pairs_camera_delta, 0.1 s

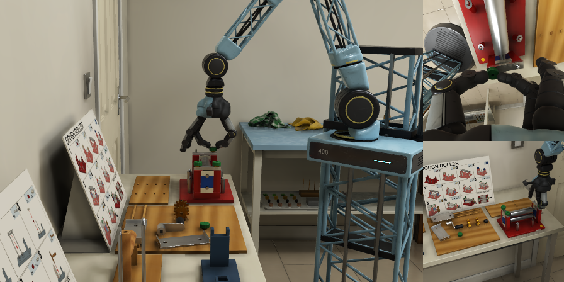R 4 20 1841, -3 98 21, -98 -7 19, 16, tips 0 -22 158, 30 96 176, 0 17 161, -30 96 175. Base. Camera 1404, 2 -98 -21

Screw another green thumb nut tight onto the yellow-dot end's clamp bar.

position x=+3 y=+0 z=+1 rotation rx=-0.8 ry=+22.0 rz=+4.5 grip=-14 thumb thumb_x=+0 thumb_y=+8 thumb_z=-5 index index_x=+0 index_y=+0 index_z=+0 middle middle_x=+0 middle_y=-15 middle_z=-8 ring ring_x=+0 ring_y=+0 ring_z=+0 | base forward=+0 left=+0 turn_left=+0.0
